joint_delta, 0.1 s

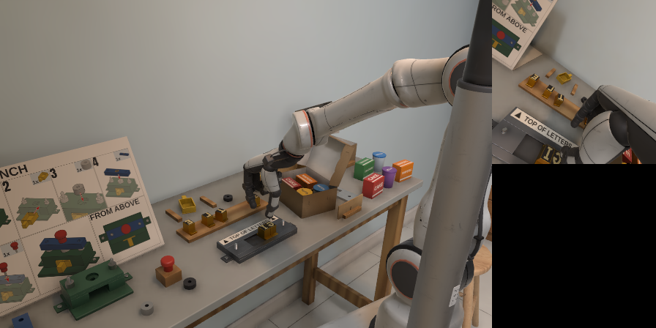R joints -5 -11 133 5 25 -21, 526 81 77, 0 1 -100, 98 19 0, 24, tips 21 35 176, 22 99 178, 9 61 101, -14 57 91, -31 56 82. Torso joints 377. Base. Camera -329 593 649, 80 -44 -41, -48 -88 0

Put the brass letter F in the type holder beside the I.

R528580420504500488499t500500500i500500499m500501504r500500502l501500502
